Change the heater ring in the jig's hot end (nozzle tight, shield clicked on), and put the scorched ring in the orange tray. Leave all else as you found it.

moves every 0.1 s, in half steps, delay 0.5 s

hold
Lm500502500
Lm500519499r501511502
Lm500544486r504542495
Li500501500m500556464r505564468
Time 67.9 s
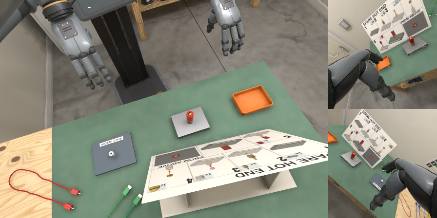C562 R446591336501600500542500409096t517487622i529606624m506607625r482607621e353578354 L538611370500600499459501591096t517513622i529394623m506393625r482393621e539619463

Lm500543457r504553450
Lm500520468r501526455
hold
Lm500502493r500501493
Lm500501495r500500495
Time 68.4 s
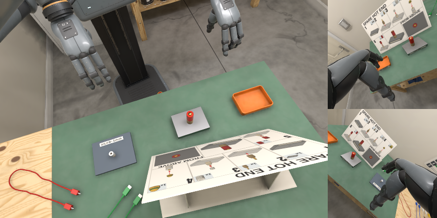C562 R446591336501600500542500409096t517487622i529606624m506607625r482607621e353578354 L537611370500600499459501591081t517513622i529394624m506436611r486434616e539619463

Rm500498500 Lm500500496
Rm500481499r501490501 Lr500499497
Rm500456486r504458495
Ri500499500m500444464r505436468
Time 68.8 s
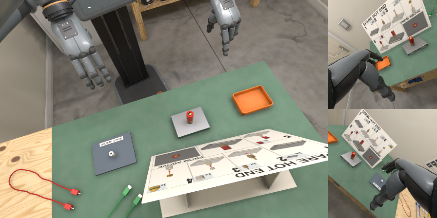C562 R446591336501600500542500409096t517487622i529606624m506607625r482607621e353578354 L537611370500600499459501591071t517513622i529395624m506456579r487460571e539619463

Rm500456457r504447448
Rm500480468r501474453
hold
Rm500498493r500500492
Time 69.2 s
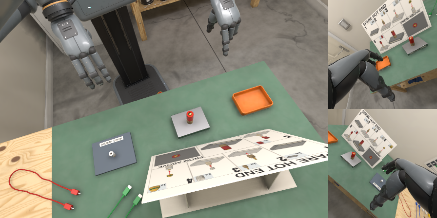C562 R446591336501600500542500409092t517487622i529606624m506587623r483593622e353578354 L537611370500600499459501591071t517513622i529395624m506456575r487460567e539619463

Rm500500495r500500497
Rm500500496 B505500502
B517500506
B532500512
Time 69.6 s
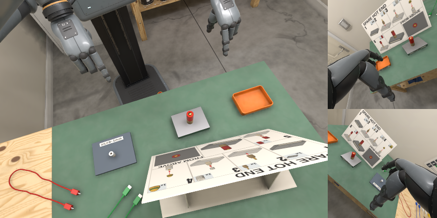C562 R446591336501600500542500409071t517487622i529605624m506544580r487540570e353578354 L537611370500600499459501591071t517513622i529395624m506456575r487460567e539619463

B545501517
B552501520
B552501519
B547501516
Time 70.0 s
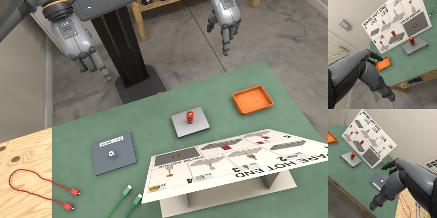C562 R448590335501600499543499410071t517487622i529605624m506544575r487540567e355578351 L539610369501600499458501591071t517513622i529395624m506456575r487460567e541619461

B536500513
B520500506
hold
hold
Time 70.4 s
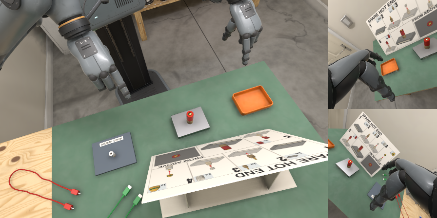C562 R465592316501600500547500412071t517487622i529605624m506544575r487540567e370578329 L554611355500600500453500588071t517513622i529395624m506456575r487460567e550619449

hold
hold
hold
hold
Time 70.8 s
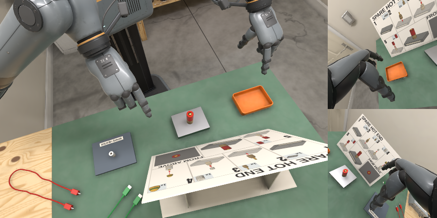C562 R473592308500600501550500413071t517487622i529605624m506544575r487540567e378578318 L561611349500600500451500587071t517513622i529395624m506456575r487460567e555619443

hold
hold
R485510496t500505502i499490502 L487500492t500495502i499510502
R469524487500502500500t500511502i498484502 L470504479500502500500t500489502i498516502
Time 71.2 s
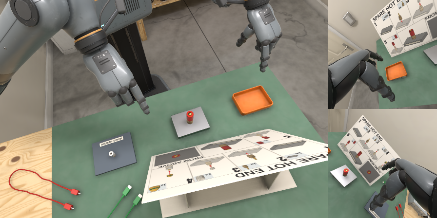C562 R473591309501600500550500413071t517487622i529605624m506544575r487540567e378578318 L561611350501600500451501587071t517513622i529395624m506456575r487460567e555619443

R446538479498504498500i499485501 L449506464498506500500i499515501
R427548474498504498500t500510501i499489500 L431508453498508498500t500490501i499511500
R414556472498504498500t500511500i499490500 L418508447498508498500t500489500i499510500
R412560470498504498500t500510500i499489500 L416510445498506498500t500490500i499511500
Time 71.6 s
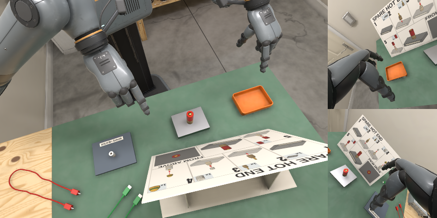C562 R472592309501600500550500413069t517488622i529603624m506544575r487540567e376578319 L560611349500600499451501587069t517512622i529397624m506456575r487460567e555619442

R413560468498506500500t500510500i499489500e407476575 L417510443498508498500t500490500i499510500
R415560468498506500500t500510500i499489500 L417510443496508501500t500490500i500504500
R422554473498504500500t500509500i500494500 L422510446496508501500t500491500i500503500
R429548476498504498500t500508500i500496500 L425510450498508500500t500501500i500503500
